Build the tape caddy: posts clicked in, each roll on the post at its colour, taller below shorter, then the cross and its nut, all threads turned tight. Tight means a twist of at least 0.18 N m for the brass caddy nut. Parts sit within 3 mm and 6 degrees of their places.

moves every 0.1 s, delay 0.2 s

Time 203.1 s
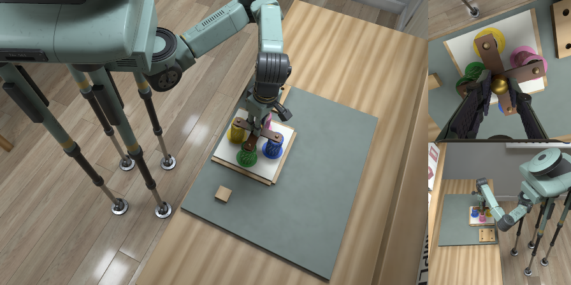C561 R531703378500600500589500545027e531665465

R500500498500557500500e500498499
R500499498499558500500e500499499
R499499498499557500500e500500500
R499499498499556500500e499498500
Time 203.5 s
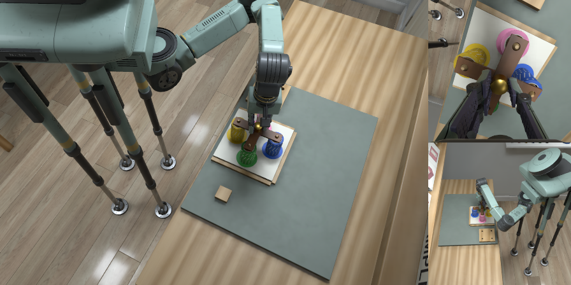C561 R531703378500600501596501473026e531665465

R499499498499557499500e500500500
R499499499499557500500e500500500
R499499499499557500500e499498501
R499499499499557500500e500500500
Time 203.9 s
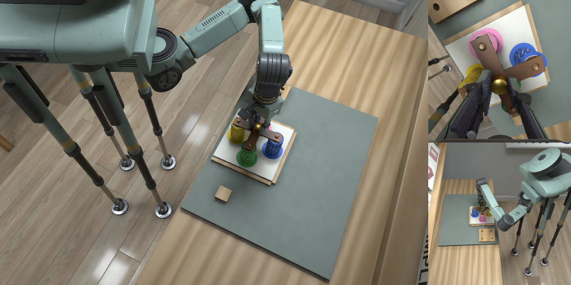C561 R531703378500600500535500406026e531666465

R499499499499557500500e500501500
R499499499499557500500e499499501
R499499499499558500500e499499501
R499499499499557500500e501502500
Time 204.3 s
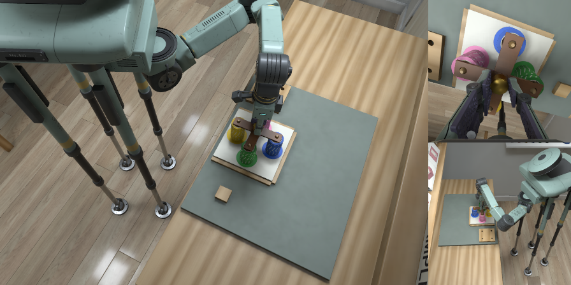C561 R531703378500600501454500411026e531665465

R499499500499556500500
R499499500499544500500
R500499500500522500500
hold
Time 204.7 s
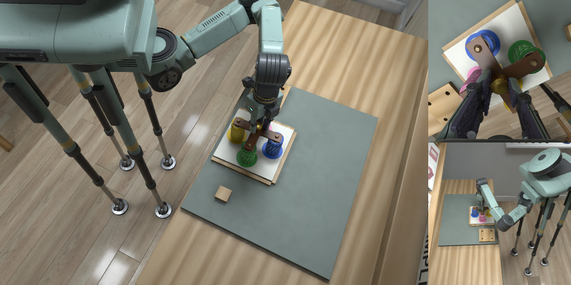C561 R531703378501600500406501467026e533670464

hold
R500499500500500501510
R500499500500500501509
hold
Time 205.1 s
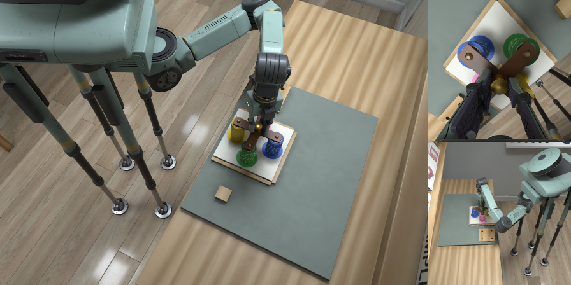C561 R531703378500600500404501473026e534671463

hold
R500500500500496500500
R500500500500477500500
R500500500500456500500e487475508
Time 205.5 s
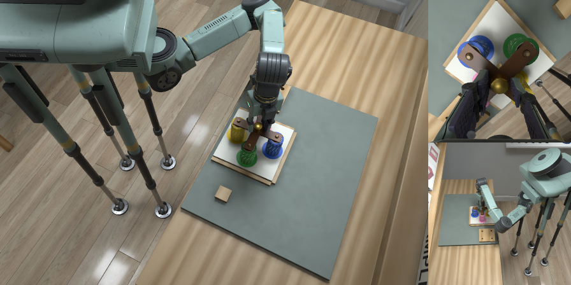C561 R531703378500600500404500471036e534671463

R499500500500446500500
R499500500500443500500
R500500500500442500500e487479504
R501500500500444500500e494490502
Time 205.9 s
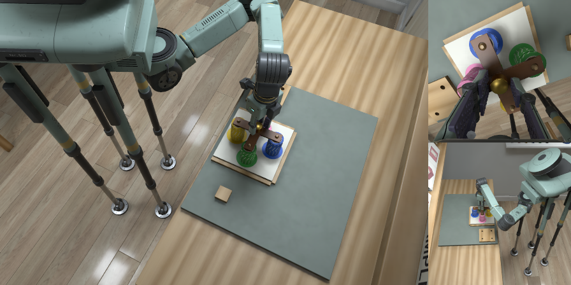C561 R531703378500600500439500421036e528659466

R500500500500442500500e498497501
R500500500500443500500e499499500
R500500500500442500500e499499500
R500499500500443500500e500500500
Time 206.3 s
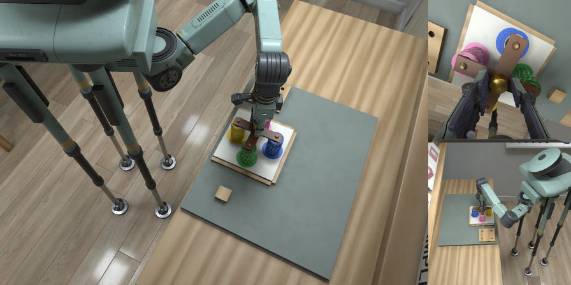C561 R531703378500600500518500402036e526657467

R500500500500443500500e502503500
R500500500500443500500e503505500
R500500500500442500500e499498501
R500500500500443500500e498497501
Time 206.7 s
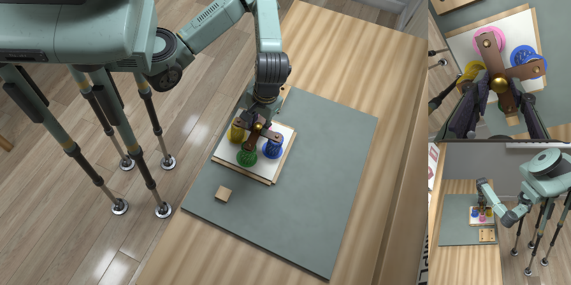C561 R531703378500600500590500456036e526657467

R500500500500444500500e500501500
R500500500500442500500e501502500
R500500500500442500500e500500500
R500500500500444500500e501502500
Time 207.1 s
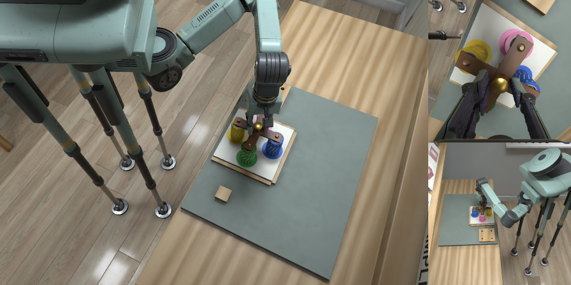C561 R531703378500600500593500538036e526657467

R500500500500444500500e499498500
R500500500500443501500e498497500
R500500500500441501500e500500500
R500500500500443500500e503505500
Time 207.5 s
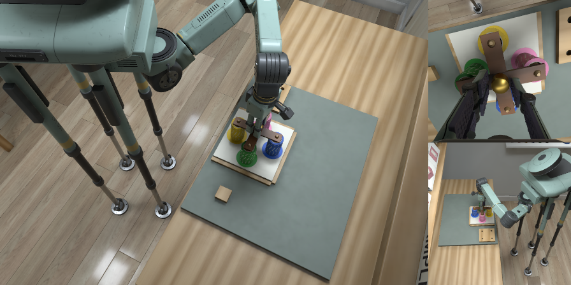C561 R531703378500600500535500594036e526656467

R500500500500444500500e499498500
R500500500500442500500e498497500
R500500500500442500500e500500499
R500500500500443500500e498497500
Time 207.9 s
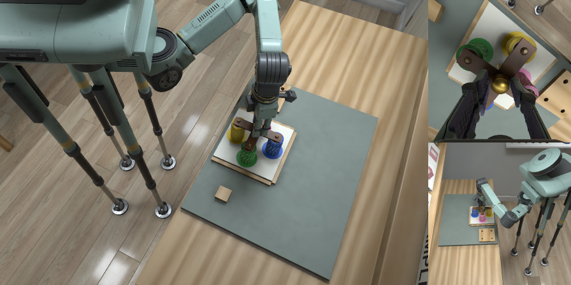C561 R531703378500600500463500593036e526656467

R500500500500443501500
R500499500500447500500e493488501
R500499500500465500500e500499500
hold
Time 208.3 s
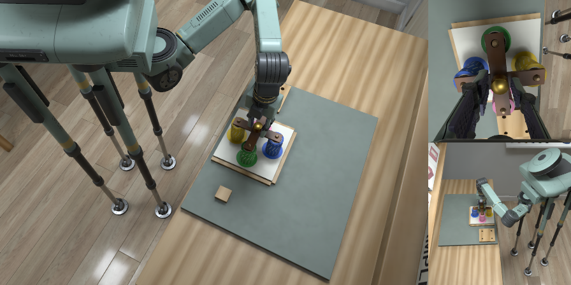C561 R531703378500600500407500536036e523652467

hold
R500500500500500500500
hold
R500500500500500500486
hold
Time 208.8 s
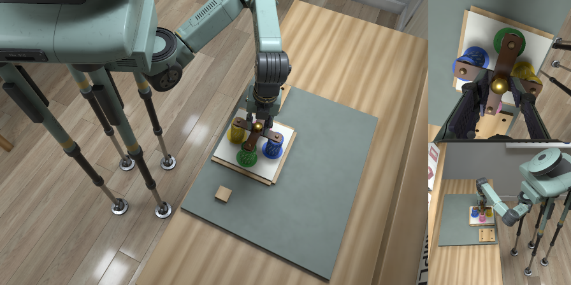C561 R531703378500600500401500516036e524653467

hold
hold
hold
hold
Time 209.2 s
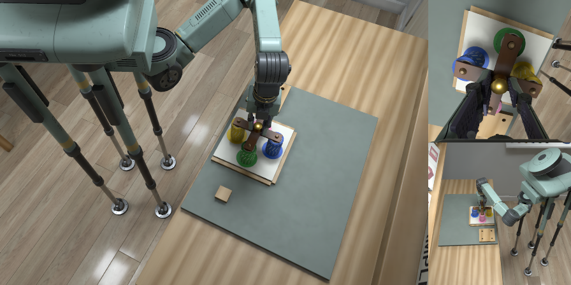C561 R531703378500600500401500516027e524653467

R500500500500504500494
R500500500500523500500
R500501500500544500500e515525496
R500501500500554500500
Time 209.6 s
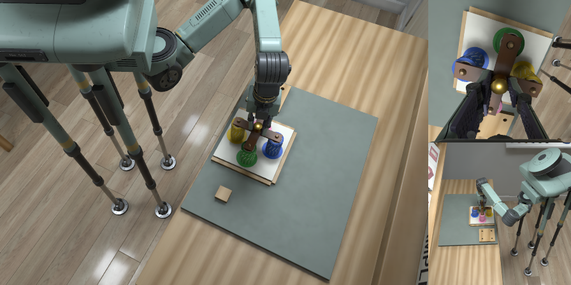C561 R531703378500600500407500537027e525655467

R501501500500557500500
R501501500500557500500e509515497
R501501500499557500500e502504499
R501500499499557499500e500501501
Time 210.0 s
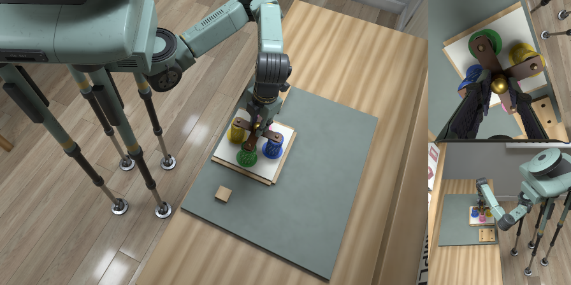C561 R530703378499600500455499589027e531665465

R501500499499557499500e500501500
R501500499499557499500e500501501
R501500499499558500500e500500501
R501500498499557500500e500500501
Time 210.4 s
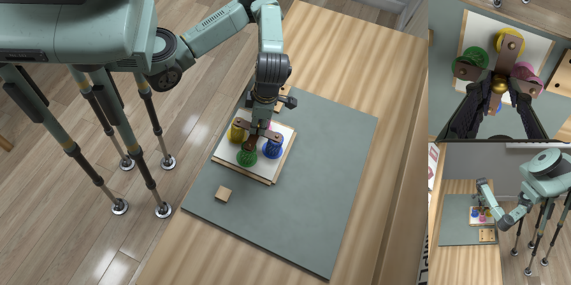C561 R531703378500600501546499589027e531665465

R500500498499557500500e499499502
R500500498499557500500e500501501
R500500498499557500500e500501501
R500500498499558500500e500501501
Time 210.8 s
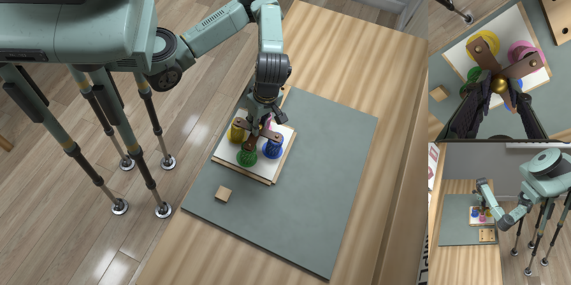C561 R531703378500600501593499536027e531665465

R499500498499558501500e500500500
R499500499499558501500e500500500
R499500499500557501500e500500500
R499500499500558500500e501501498
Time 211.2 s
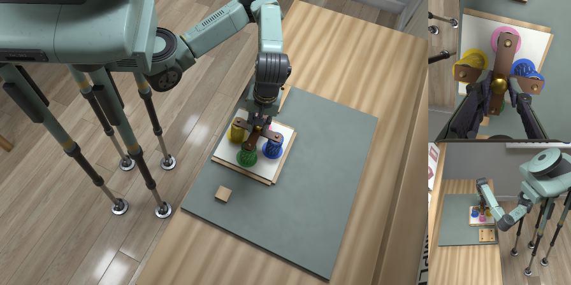C561 R531703378500600500589500455027e531665465

R499500499500558500500e500500499
R499500499500557500500e500499500
R499500499500557500500e500500500
R499500499500558500500e500499500
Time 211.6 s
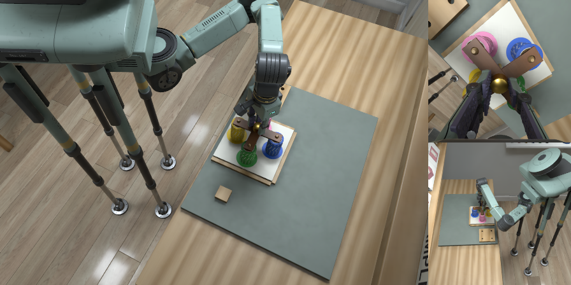C561 R531703378501600500517500401027e531665465

R500500499500558501500e500499500
R500500499500557500500e500500500
R500500500500557500500e500500500
R500500500500557500500e505509497
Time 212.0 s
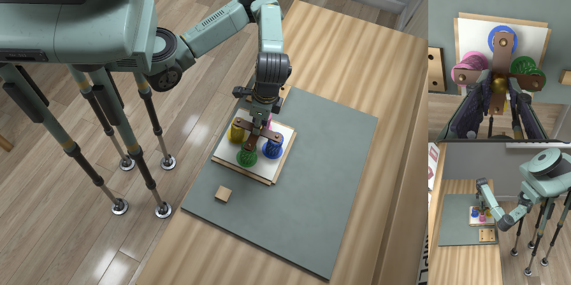C561 R531703378500600500446500416027e531665465

R500500499500553500500e507512496
R500500499500534500500
R500500499500513500500
hold
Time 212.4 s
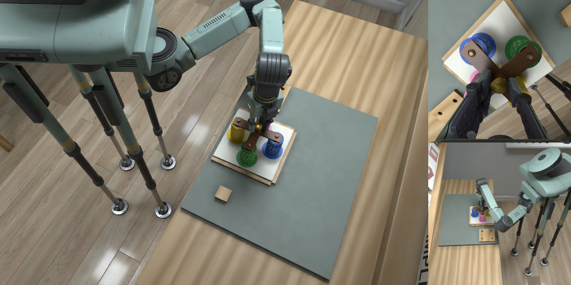C561 R531703378500600500404500471027e533669464

hold
R500500499499499500510
R500500499499499500508
hold
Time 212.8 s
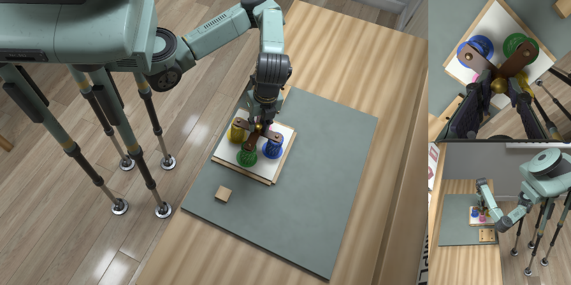C561 R531703378500600500404500473027e533669464

hold
R500500501500496499500
R500500501501477500500e492484504
R500500500501456500500
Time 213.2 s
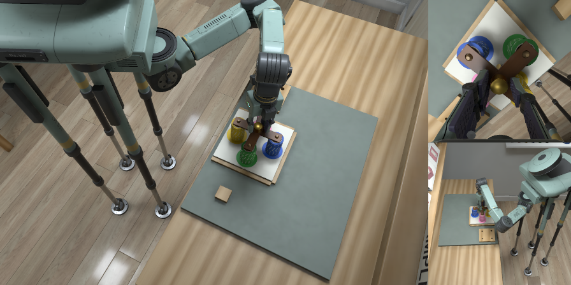C561 R531703378500600500404500471035e533669464

R500499500500444500500
R500499500500443500500
R500500500500444500500e491485503
R500500500500444500500e497496502
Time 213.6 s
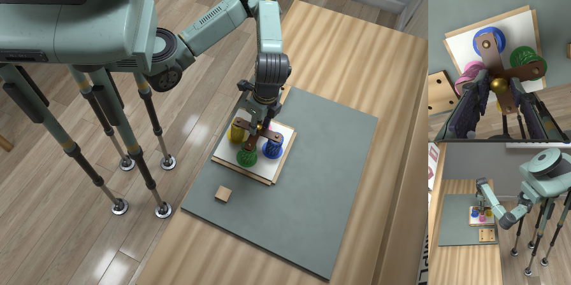C561 R531703378500600501456501410035e527658466

R500500500499443500500e499500502
R500500500500442500500e500500501
R500500500500442500500e502503500
R500500500500442500500e503505499
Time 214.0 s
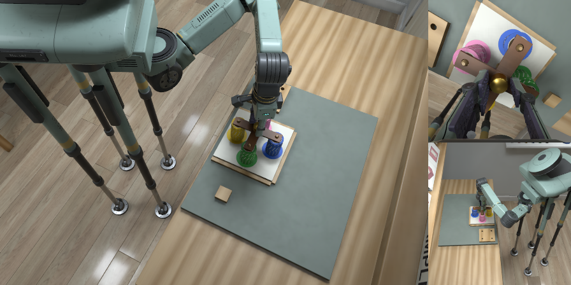C561 R531703378500600500527500404035e526656467

R500500500500442500500e499498500
R500500500500443500500e498497500
R500500500500444500500e500500500
R500500500500443500500e501501500
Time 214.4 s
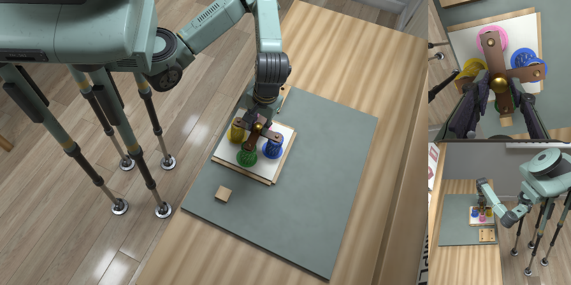C561 R531703378500600500590500456035e526656467

R500500500500443501500e500500500
R500500500500446500500e498498501
R500500500500466500500
R500500500500488500500
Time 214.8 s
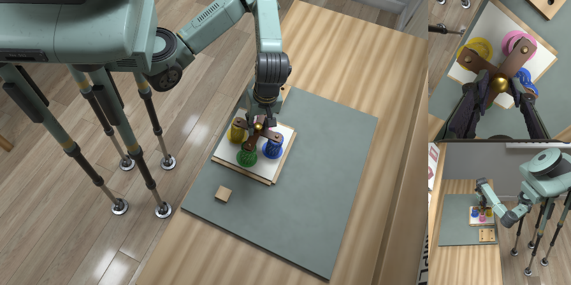C561 R531703378500600500591500541035e526656467

hold
R500500500500500500500
R500500500500500500482
hold
hold
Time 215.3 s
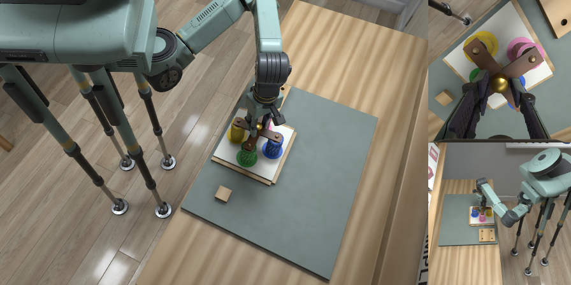C561 R531703378500600500589500545035e525655467

hold
hold
hold
R499500499500504500500
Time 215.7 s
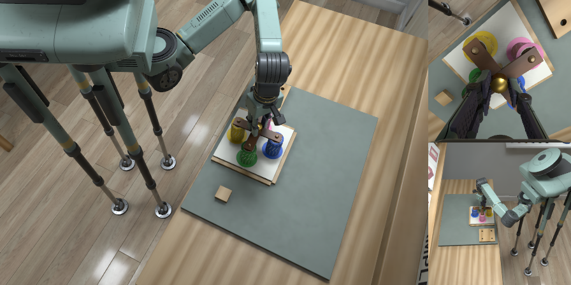C561 R531703378500600500589500545027e525655467

R499500499500523500500
R499500499500544500500
R499500500499555501500
R499500500499557501500e511520496
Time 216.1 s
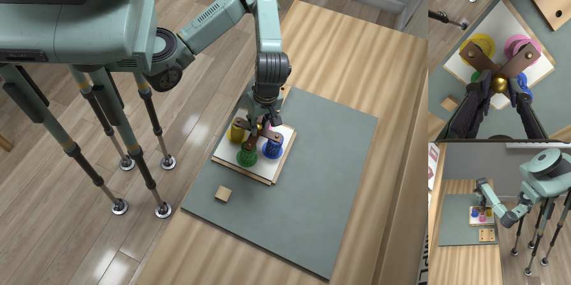C561 R531703378501600501599499516027e528660466

R499500500500557501500e503505499
R499500500500557500500e502503498
R500500500500557500500e501502499
R500500500500558500500e502503498
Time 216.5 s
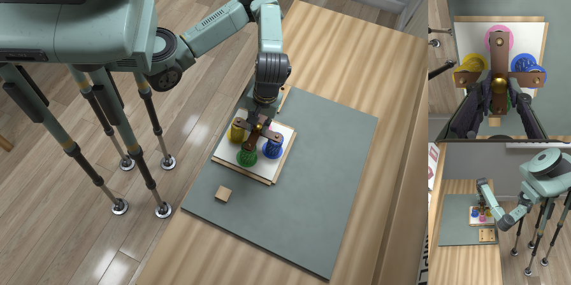C561 R531703378500600500572500431027e531665465

R500500500500557500500e501502499
R500499500500557500500e499498500
R500499500500556500500e500499499
R500499499500556500500e501500498
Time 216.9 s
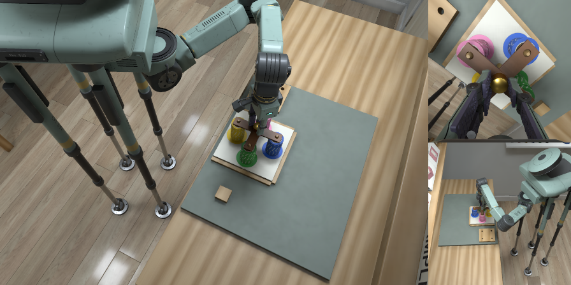C561 R531703378500600500497500400027e531666465

R500499499500556500500e498495500
R500499499500554500500e500499500
R500500500500541499500e501501498
R500500499500526499500e498495500
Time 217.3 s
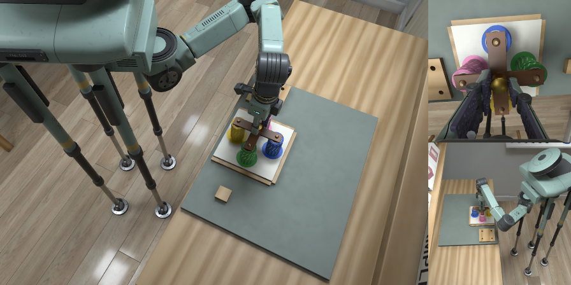C561 R531703378500600500434500425027e531665465

R500500499500516500500
R500500499500510500500
R500500499499506500500
hold
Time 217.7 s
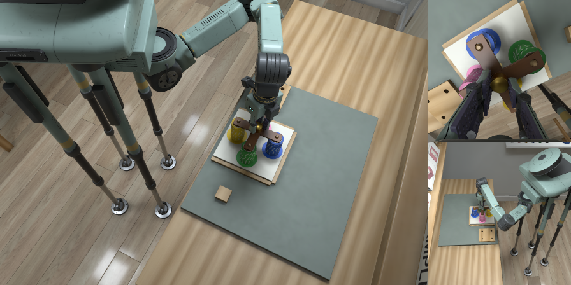C561 R531703378500600501416500445026e531664465

hold
R500500498499501500534
hold
R500500499500500500500
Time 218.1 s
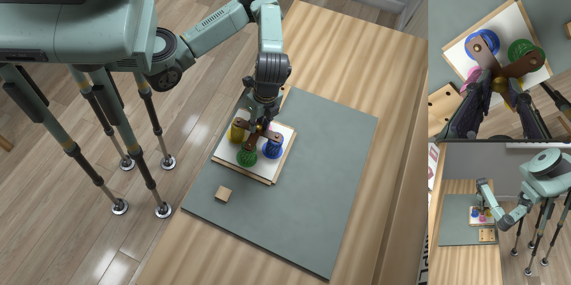C561 R531703378500600500415500447029e531665465

hold
hold
hold
hold
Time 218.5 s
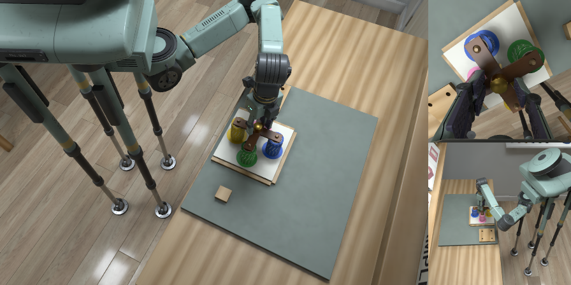C561 R531703378500600500415500447055e531665465

hold
R500498500
R500488500
R499476500
R495464500e494480495
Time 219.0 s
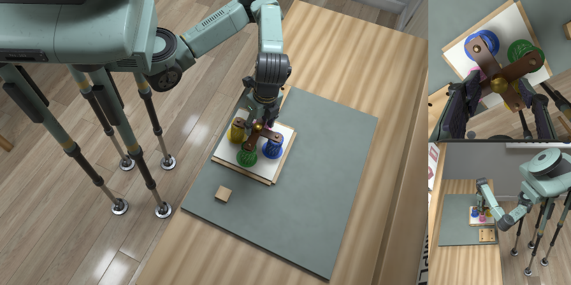C561 R531701378500600500415500447061e531664465

R489457500e492476494
R478458500e490475494
R469465501e490478495
R469472501e491481497
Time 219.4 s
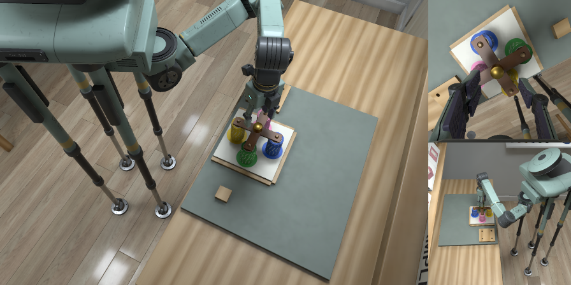C561 R527686378500600500415500447060e528655462

R477480501e493486497
R487489501
R496497500
hold
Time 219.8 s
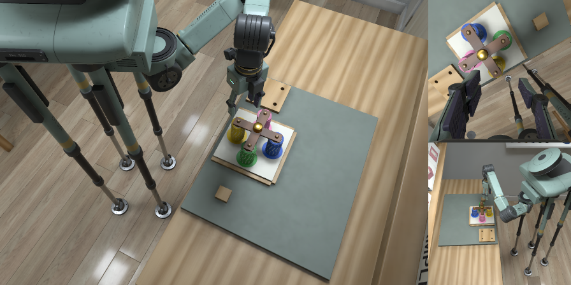C561 R516675378501600500415501447060e524649461

hold
hold
hold
hold
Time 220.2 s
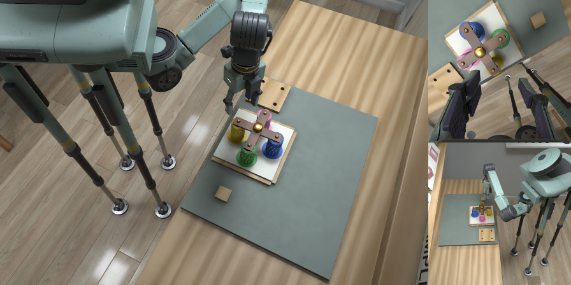C561 R516675378500600500415500447060e525649461

R500501500
hold
hold
hold
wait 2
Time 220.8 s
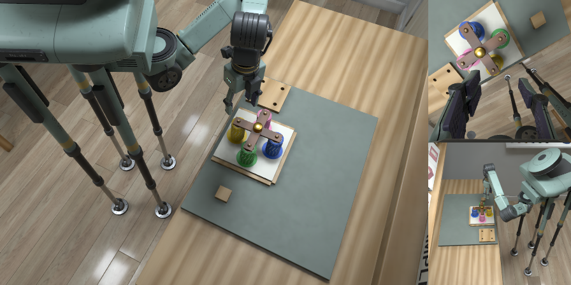C561 R516676378500600500415500447061e525649461

hold
hold
hold
hold
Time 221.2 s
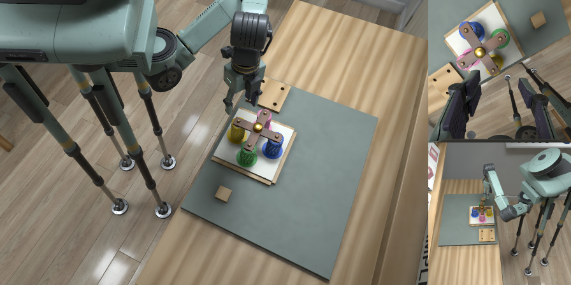C561 R516676378500600500415500447061e525649461

hold
hold
hold
hold
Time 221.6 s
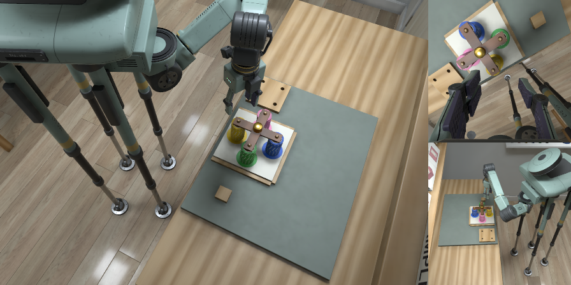C561 R516676378500600500415500447061e525649461

done
